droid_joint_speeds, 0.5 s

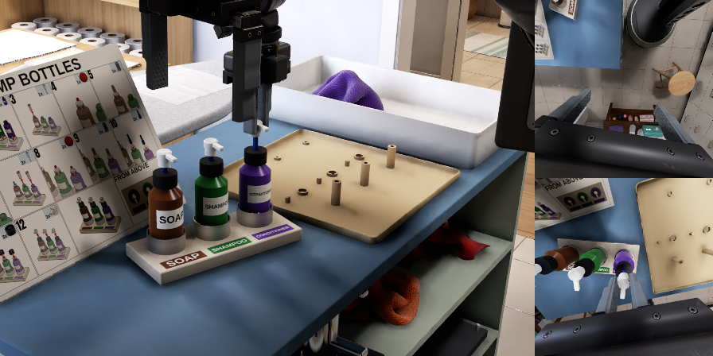R joints 105 14 -120 101 -61 8 13, 510 -126 191, 0 0 -100, -28 -96 0, 20. L joints 146 52 -126 130 -78 31 -134, 389 359 405, 0 0 -100, -91 42 0, 110. Torso joints 879. Base. Camera 80 1046 650, 30 -86 -40, -94 -34 3

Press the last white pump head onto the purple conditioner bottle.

[-0.01, 0.00, 0.00, -0.01, 0.00, -0.01, 0.00, 1.00, 0.00, 0.00, 0.00, 0.00, 0.00, 0.00, 0.00, 0.00, 0.000, 0.000, 0.000, 0.000]
